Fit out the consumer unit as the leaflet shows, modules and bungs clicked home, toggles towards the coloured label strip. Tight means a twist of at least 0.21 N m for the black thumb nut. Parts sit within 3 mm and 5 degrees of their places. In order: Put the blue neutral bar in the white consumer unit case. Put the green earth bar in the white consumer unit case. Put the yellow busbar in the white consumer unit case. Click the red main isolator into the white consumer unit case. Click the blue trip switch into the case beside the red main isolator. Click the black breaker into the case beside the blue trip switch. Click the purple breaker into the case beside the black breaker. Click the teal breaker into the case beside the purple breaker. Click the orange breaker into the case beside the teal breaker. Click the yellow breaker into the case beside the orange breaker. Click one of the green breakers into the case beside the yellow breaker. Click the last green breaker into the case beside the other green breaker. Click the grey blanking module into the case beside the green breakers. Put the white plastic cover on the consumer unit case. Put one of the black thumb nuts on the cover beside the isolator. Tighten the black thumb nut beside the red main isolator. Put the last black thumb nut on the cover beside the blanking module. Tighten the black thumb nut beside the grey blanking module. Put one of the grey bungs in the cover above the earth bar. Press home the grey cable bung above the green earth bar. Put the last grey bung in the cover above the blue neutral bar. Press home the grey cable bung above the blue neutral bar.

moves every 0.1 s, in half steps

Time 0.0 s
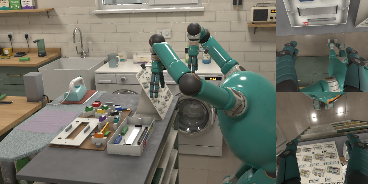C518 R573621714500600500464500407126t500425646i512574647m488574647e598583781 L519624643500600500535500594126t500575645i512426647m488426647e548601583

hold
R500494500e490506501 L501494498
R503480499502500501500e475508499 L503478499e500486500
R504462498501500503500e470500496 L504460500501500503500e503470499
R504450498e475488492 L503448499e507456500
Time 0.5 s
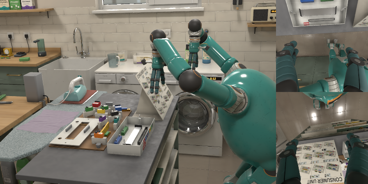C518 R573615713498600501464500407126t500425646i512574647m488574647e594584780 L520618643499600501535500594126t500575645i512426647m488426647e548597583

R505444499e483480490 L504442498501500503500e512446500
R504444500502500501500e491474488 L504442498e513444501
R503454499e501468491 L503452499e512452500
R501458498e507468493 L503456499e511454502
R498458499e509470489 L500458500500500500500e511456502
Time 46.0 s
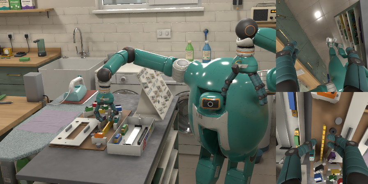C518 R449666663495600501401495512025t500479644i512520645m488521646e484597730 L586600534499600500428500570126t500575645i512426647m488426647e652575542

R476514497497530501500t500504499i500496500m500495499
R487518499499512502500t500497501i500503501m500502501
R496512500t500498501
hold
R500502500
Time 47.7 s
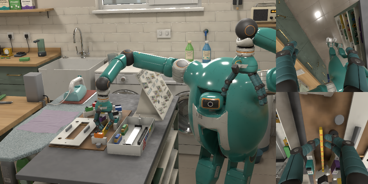C518 R448678663495600501402495520010t500486646i512514646m488513647e482601728 L586600534499600500429500570126t500575645i512426647m488426647e652575542

Rt500505500i500495500m500495500
Rt500503500i500495500m500494500
Rt500503499i500498499m500497499
Rt500509495i500494497m500493496
Rt500516492i500490495m500490494
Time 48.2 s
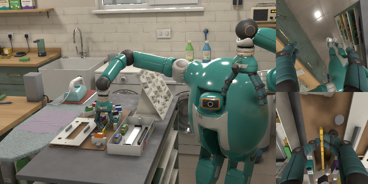C518 R448677663495600501402495520005t500488646i512510647m488510647e482601728 L586600534499600500428500570126t500575645i512426647m488426647e652575542

R500498500t500517491i500489495m500488494
R500484500t500516492i500489495
R501464498e505482503
R507434497
R518408494
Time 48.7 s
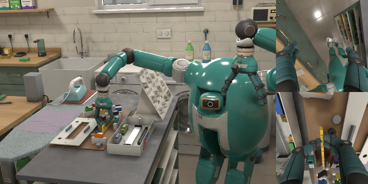C518 R448672663495600501402495520003t500490645i512510646m488510646e483598729 L586600534499600500428500570126t500575645i512426647m488426647e652576542

R545400488500502500500
R574410479
R599440472501502498500
R616472468503502499500
R622496465503502499500
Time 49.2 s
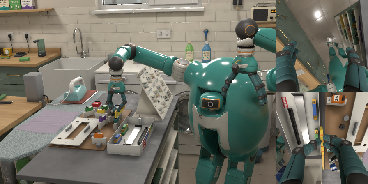C518 R469651657494600501403494522003t500490645i512510646m488510646e485592730 L586600534499600500428500570126t500575645i512426647m488426647e652576542

R620514465501502498500
R606542469e482504463
R588568474501504498500e477514460
R559578484e480522464
R530576493
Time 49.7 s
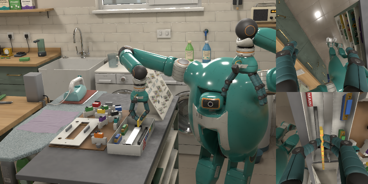C518 R495664650494600502403494524003t500490645i512510646m488510646e480595720 L586600534500600500428500570126t500575645i512426647m488426647e652576542

R512552496498500499500
R504536500
R500516500
R500504500
hold
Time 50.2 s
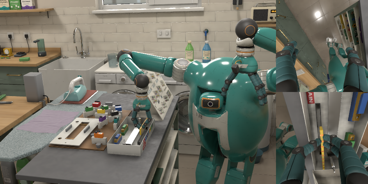C518 R496672649495600501403495524003t500490645i512510646m488510646e479599719 L586600534499600500428500570126t500575645i512426647m488426647e653575542

hold
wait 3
R501500498497500501500
R503504495490502501500
R505506496487502502500
R504504498490502501500
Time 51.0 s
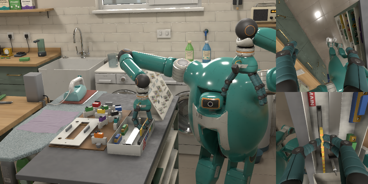C518 R497673648494600496403495525003t500490645i512510646m488510646e480599721 L586600534499600500429500570126t500575645i512426647m488426647e653575542

R502504497
R501508498498500499500
R501510498
R500510500
R500510500
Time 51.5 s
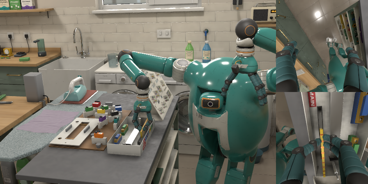C518 R497675648494600494403496525003t500490645i512510646m488510646e480599721 L586600534499600500428500570126t500575645i512426647m488426647e653575542

R502510501
R502510501
R500510500
R500510500
R500500500
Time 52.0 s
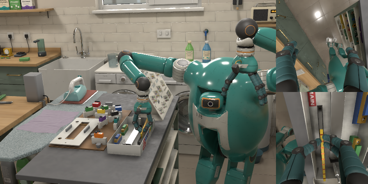C518 R497677648494600493403496525002t500490645i512509645m488510646e479600721 L586600534499600500429500570126t500575645i512426647m488426647e653575542

hold
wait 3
R500500500
hold
R500498500
R499496497499500502500
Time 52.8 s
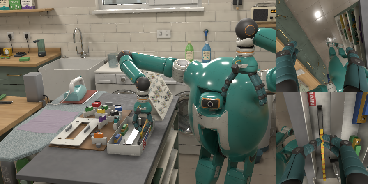C518 R497677648494600494403496526002t500490645i512509645m488510646e479600721 L586600534499600500429500570126t500575645i512426647m488426647e653575542

R497496489
R495498481499500502500
R492500474497500501500
R493500470
R492500467497500501500
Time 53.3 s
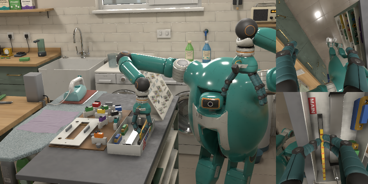C518 R496676644493599492403495526002t500490645i512509645m488510646e478601717 L586600534499600500428500570126t500575645i512426647m488426647e653575542

R492500467496500502500
R492500471i500491497m500487495
R494500475497500501500
R497500482
R498500487
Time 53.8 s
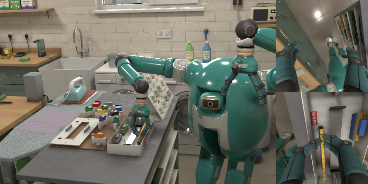C518 R494677636492599490404495526002t500490645i512509646m488510647e476603711 L586600534499600500428500570126t500575645i512426647m488426647e653575542

hold
hold
hold
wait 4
R498498499
R499498497
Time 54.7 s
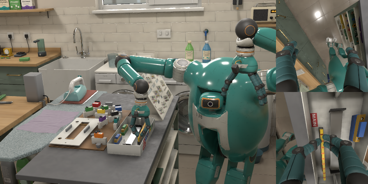C518 R494676635492599490404495526002t500490645i512509646m488510647e476604711 L586600534499600500429500570126t500575645i512426647m488426647e653575542

hold
R500500500497500501500
R500502500495500501500
R501504503493500500500
R501504503493500500500
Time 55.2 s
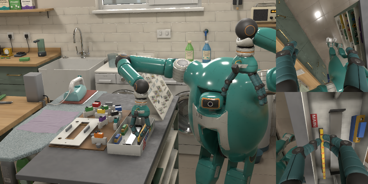C518 R494677635491599486404495526002t500490645i512509646m488510647e477604713 L586600534499600500429500570126t500575645i512426647m488426647e653575542

R501504503493500503500
R502506501495500501500
R502506501
R502506501498500499500m500486493
hold
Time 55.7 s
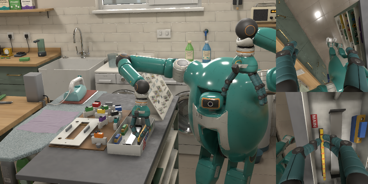C518 R494678635490598482404495526002t500490645i512509646m488510647e477604715 L586600534499600500428500570126t500575645i512426647m488426647e653575542

R500500500
hold
hold
hold
R500500500
hold
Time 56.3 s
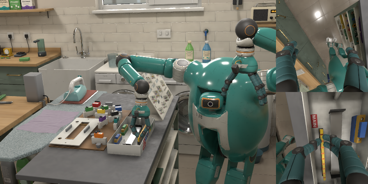C518 R494678635490598482404495526002t500490645i512509646m488510646e477604715 L586600534499600500429500570126t500575645i512426647m488426647e653575542

R500500500502500501500t500511495i500493497m500490495
Rt500504498i500498499m500496498
Rt500499500i500501500m500501500
Rt500498500i500502500m500502500
R500498500t500497500i500503500m500503500
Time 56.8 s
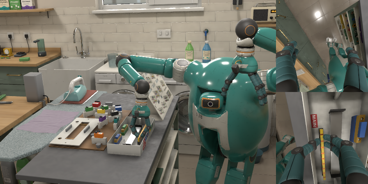C518 R494678635490598482404495526006t500488645i512511646m488512647e477604715 L586600534499600500428500570126t500575645i512426647m488426647e653575542

R499488502
R499474502
R500460500
R501452498t500499500
R500460500i500501500
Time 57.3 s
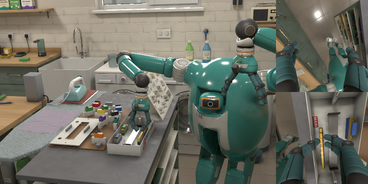C518 R494668635490598482404495526010t500486645i512513646m488514646e478600716 L586600534499600500428500570126t500575645i512426647m488426647e653575542

R500474500t500499500
R498488499t500499500
hold
hold
hold
R498490508500498500500t500491500i500509500m500509500
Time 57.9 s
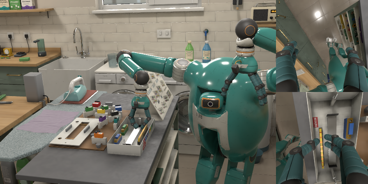C518 R494666635490598482404495526012t500485645i512514646m488514646e478599716 L586600534499600500428500570126t500575645i512426647m488426647e653575542

R489482522500496500500t500482500i500518500m500518500
R471486548502488501500t500475500i500525500m500525500
R456494576504480500500t500473500i500528500m500528500
R443498597505472503500i500520500m500520500
R438498605507466504500
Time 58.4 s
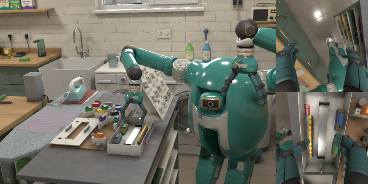C518 R487663648492598483401494515066t500458646i512540646m488540647e487594734 L586600534499600500429500570126t500575645i512426647m488426647e653575542

R437498607510462504500
R436498604510458504500
R435498606509454505500
R437498607509450505500
R437496607510450504500e545488534
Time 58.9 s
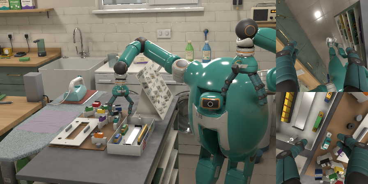C518 R468663680494599489405491472080t500451645i512548646m488548647e504587751 L586600534499600500428500570126t500575645i512426647m488426647e653575542

R435498606509450501500e533496527
R435498606509448501500
R435498606510448504500
R437498607508450502500
R437498607509452501500
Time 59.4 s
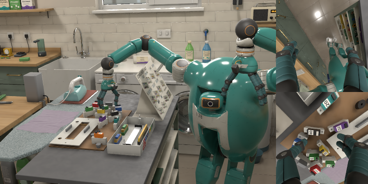C518 R451662709497600494427494431080t500451645i512548646m488548647e510585756 L586600534499600500428500570126t500575645i512426647m488426647e653575542

R435498606509454501500
R435498606507456500500
R436498604504460500500
R440500602504466500500
R448502588504472500500
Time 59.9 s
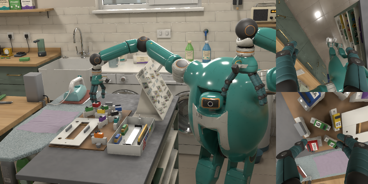C518 R434662738500600498458498409080t500451645i512548646m488548647e506587754 L586600534499600500428500570126t500575645i512426647m488426647e653575542

R458504568504480500500
R475510541503490502500
R489518519
R497512505
R499504502
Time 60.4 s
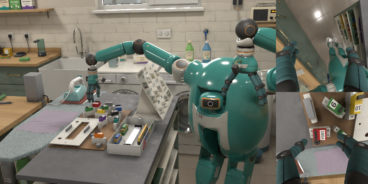C518 R428664748500600500466500406080t500451645i512548646m488548647e501590751 L586600534499600500428500570126t500575645i512426647m488426647e653575542

hold
hold
hold
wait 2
R506516501t500510500i500491500m500492500
R510530504t500513500i500487500m500488500
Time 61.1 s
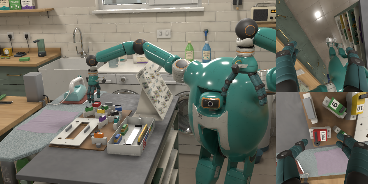C518 R429667748500600500466500406072t500455645i512544646m488545647e501590751 L586600534499600500429500570126t500575645i512426647m488426647e653575542

R510536504t500512500m500488500
R506534501498500499500t500511500i500488500m500488500
R504528500t500511500i500488500m500488500
R502520501t500511500i500488500m500488500
R500510500t500503500i500498500m500497500
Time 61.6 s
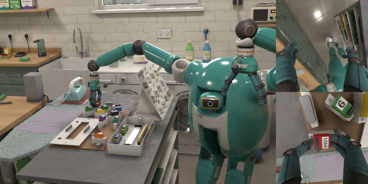C518 R430673749500600500466500406041t500470646i512529646m488529647e501591751 L586600534499600500429500570126t500575645i512426647m488426647e653575542

R500504500t500509497i500494498m500494498
Rt500518494i500488496m500488496
Rt500523492i500483495m500484495
hold
R498498499t500523492i500482495m500482495
R498486499
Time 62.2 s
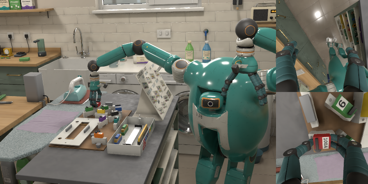C518 R430674749500600500466500406038t500472645i512528646m488527646e501591751 L586600534499600500428500570126t500575645i512426647m488426647e653575542

R499466497
R503432495500502500500
R508406484500506500500
R519400458500514500500e525488517
R528412431501524498500
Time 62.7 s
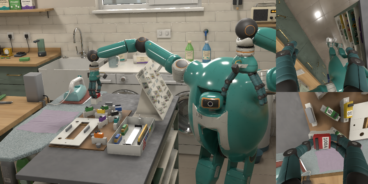C518 R432656744500600500461500408038t500472645i512528646m488527646e505588754 L586600534499600500428500570126t500575645i512426647m488426647e653575542

R539440406501530498500
R545468392501534498500
R548488384498538499500
R549496382498540499500
R549500382499542497500
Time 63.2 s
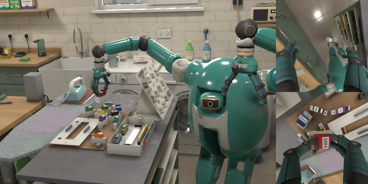C518 R443647715499600500434500425038t500472645i512528646m488527646e507586754 L586600534499600500429500570126t500575645i512426647m488426647e652575542

R549500382499544497500
R548500384499546497500
R548500384498548499500
R550500383498548499500
R550500383498546499500
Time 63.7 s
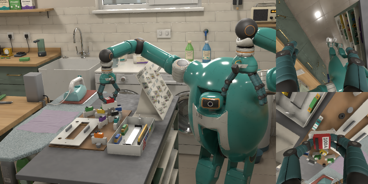C518 R456647684500600500409500459038t500472645i512528646m488527646e497589746 L586600534499600500429500570126t500575645i512426647m488426647e653575542

R548500384501546498500
R548498384501546498500e444516423
R548498384498544499500
R548498384500540500500
R548508384500538500500
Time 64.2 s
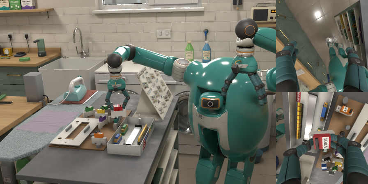C518 R469647652500600501400500498038t500472645i512528646m488527646e483593725 L586600534499600500429500570126t500575645i512426647m488426647e652575542

R547518385500536500500
R542542401498532499500
R533566419498526499500
R522578448500516500500e486530449
R511576474e493526473
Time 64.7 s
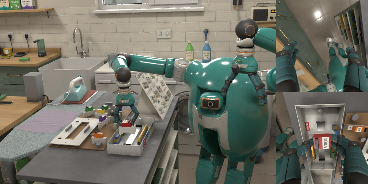C518 R479660628500600501403500523038t500472645i512528646m488527646e475601702 L586600534499600500429500570126t500575645i512426647m488426647e652575542

R504556490498502499500
R501532498
R501516503
R500504500
R500498500499500502500
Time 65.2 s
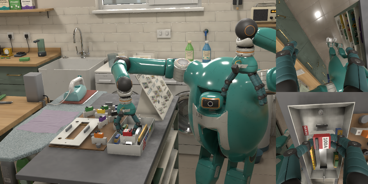C518 R480669627501600500403501524038t500472645i512528646m488527646e475604701 L586600534499600500429500570126t500575645i512426647m488426647e653575542

hold
hold
hold
hold
R499500497
R497502493502500501500
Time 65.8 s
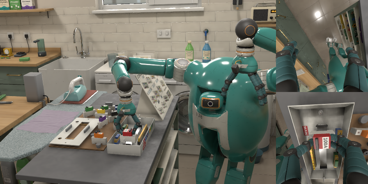C518 R480669627500600500403500524038t500472645i512528646m488527646e475604701 L586600534499600500429500570126t500575645i512426647m488426647e653575542

R497504489
R500504488501500503500
R499504490
R499504495501498503500
R499506497
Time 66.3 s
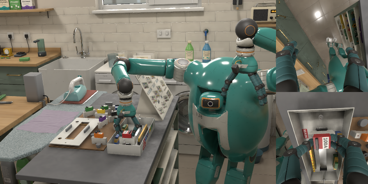C518 R479670624498600501403498524038t500472645i512528646m488527646e475605698 L586600534499600500428500570126t500575645i512426647m488426647e653575542

R499508497
R498510499
R500510500
R499512502
R499516502
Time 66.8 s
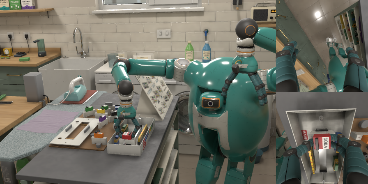C518 R479672624498600501403497523038t500472645i512528646m488527646e475606697 L586600534499600500428500570126t500575645i512426647m488426647e653575542

R501518503
R501520503
R501524503
R499524502
R499524502
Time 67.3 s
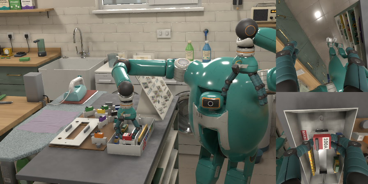C518 R479673624497600501403497523038t500473644i512528646m488527646e475607697 L586600534499600500429500570126t500575645i512426647m488426647e653575542

hold
R499520502
R497500498500500500500 L497500498
R498502499 L497500498
R498504499500500500500
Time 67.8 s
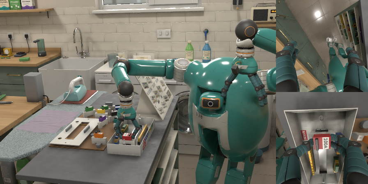C518 R479673624497600501403497523038t500473645i512528646m488527646e474607697 L586600534500600500429500570126t500575645i512426647m488426647e652576542

hold
hold
hold
R500498500
R500492500
hold
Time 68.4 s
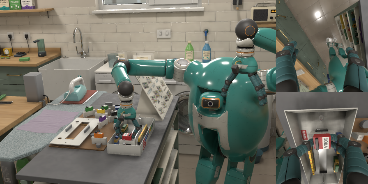C518 R479673624497600501403497523038t500472645i512528646m488528646e474606697 L586600534499600500428500570126t500575645i512426647m488426647e653575542

hold
hold
hold
R500498500
hold
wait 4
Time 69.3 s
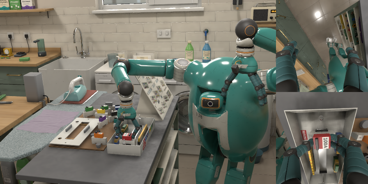C518 R479673624497600501403497523038t500472645i512527646m488527646e474606698 L586600534499600500428500570126t500575645i512426647m488426647e653575542

R500498500
hold
Ri500483495m500483495
Rt500511497i500492498m500492498
R500496500500502500500t500499500i500500501m500501500
R500494500t500498500i500502500m500502500
R500494500503500499500t500497500i500503500m500503500
R501488503t500497500i500504500m500503500
R500480504500500500500t500492500i500508500m500508500
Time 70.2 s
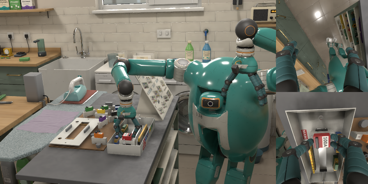C518 R479671624498600502403497524045t500469645i512531646m488530646e475606697 L586600534499600500428500570126t500575645i512426647m488426647e653575542

R494466522500506500500t500484500i500516500m500516500
R487456548500516500500t500484500i500515500m500516500
R480462579498524499500
R472482603498530499500t500495500
R468496614500534500500
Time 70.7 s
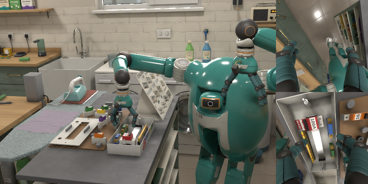C518 R476663637498600501407498536077t500452645i512546646m488547647e478600714 L586600534499600500429500570126t500575645i512426647m488426647e653575542

R468500614501538498500
R468498614499542497500i500501500
R468498614498544499500
R469498615500544500500
R468500614501546498500
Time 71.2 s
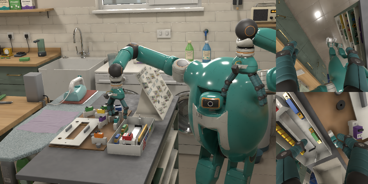C518 R466662671499600500430499571079t500451645i512547646m488548646e491592740 L586600534499600500429500570126t500575645i512426647m488426647e653575542

R469498615501546498500
R471498616500544500500 L500500500
R480498617500542500500e568476553
R493498618500540500500e571476548
R506496614500536500500e575474541
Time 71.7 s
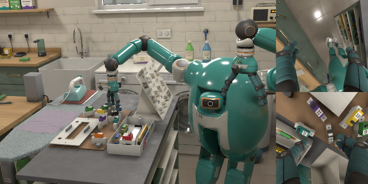C518 R460662703500600500464500593079t500451645i512548646m488548646e510585756 L586600534499600500428500570126t500575645i512426647m488426647e653575542

R518496612501532498500e577474535
R522498598500526500500
R519500580500520500500
R514508553501512498500
R505516526
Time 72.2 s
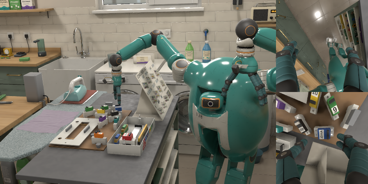C518 R465662726500600500485500599079t500451645i512548646m488548646e526579762 L586600534499600500428500570126t500575645i512426647m488426647e653575542

R499514509
R499506502
hold
hold
hold
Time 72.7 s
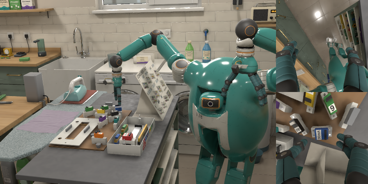C518 R465664728501600500486500599079t500451645i512548646m488548646e526579762 L586600534499600500429500570126t500575645i512426647m488426647e653575542

hold
hold
R496516500t500505500i500495500m500495500
R491532499499500502500t500512500i500488500m500488500
R491538499i500488500m500488500
R494534499t500510500i500488500m500488500
